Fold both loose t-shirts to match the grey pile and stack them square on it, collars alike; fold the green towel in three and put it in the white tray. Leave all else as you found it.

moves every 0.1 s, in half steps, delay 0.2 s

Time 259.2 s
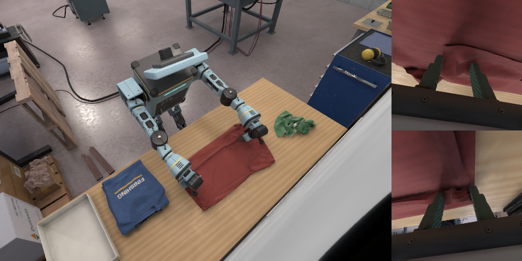C553 R473799382462580547422500438043e445737412 L578798457467585541422500438045e552735496

R502484496490502492500e432498463 L503486498491500494500
R501482494487500491500 L500482500490500492500
R504478495485500488500 L502480499486500490500
R504474495483502485500 L502476496485500488500
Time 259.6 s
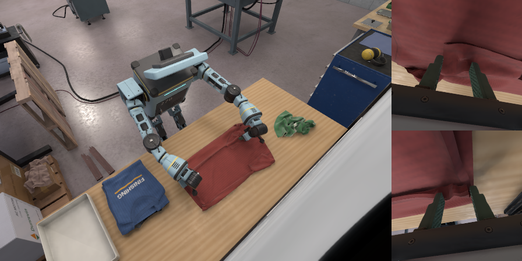C553 R474797381466584543422500438043e436736407 L579795456471588537421500438045e560734502

R503474493483502485500 L502474496483500487500
R503472493483500485500 L502472496483500487500
R506472494480500484500 L505474497483500487500
R506472494480500484500 L504474495483500487500
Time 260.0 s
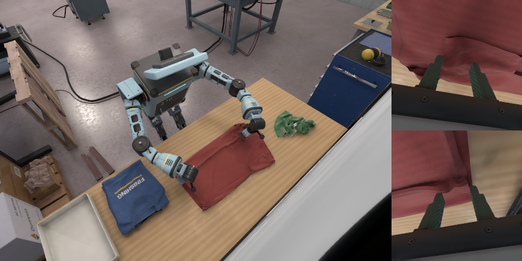C553 R475791380475592532421500438043e423734401 L579790455480594527421500438045e569732514

R504470495481500486500 L502472496484500486500
R506464494480500484500 L501466497484500486500e519478538
R508456497482500483500 L498458497481500486500
R509450499480500484500 L496452498481500486500
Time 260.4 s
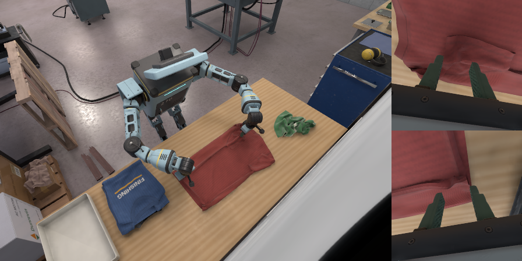C553 R476785379486598517421500438043e413730398 L580784454489598515421501438045e574729522

R510448501480500484500 L497450499483500487500
R511448498479500482500 L499448498483500487500
R511448498480500484500 L496450498481500486500
R506462498486500490500 L496464498488500489500
